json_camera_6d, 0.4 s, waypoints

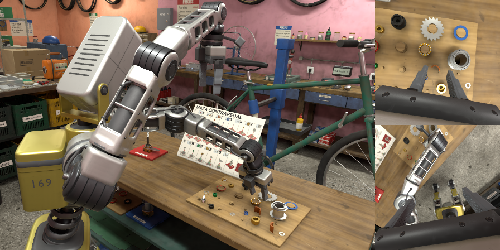R 66 -118 913, -3 95 31, 29 30 -91, 110. L 260 252 1096, 26 80 54, 68 25 -70, 43. Base. Camera 661, 3 -95 -31
{"right": {"position": [0.066, -0.118, 0.913], "rotation": [0.957, -0.059, 0.283, 0.288, 0.302, -0.909], "gripper": 0.110}, "left": {"position": [0.260, 0.252, 1.096], "rotation": [0.690, -0.542, 0.479, 0.676, 0.246, -0.695], "gripper": 0.043}, "base": [0.000, 0.000, 0.000]}

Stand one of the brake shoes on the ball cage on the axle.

{"right": {"position": [0.066, -0.118, 0.913], "rotation": [0.957, -0.059, 0.283, 0.288, 0.302, -0.909], "gripper": 0.110}, "left": {"position": [0.258, 0.314, 1.117], "rotation": [0.695, -0.541, 0.474, 0.670, 0.248, -0.700], "gripper": 0.043}, "base": [0.000, 0.000, 0.000]}
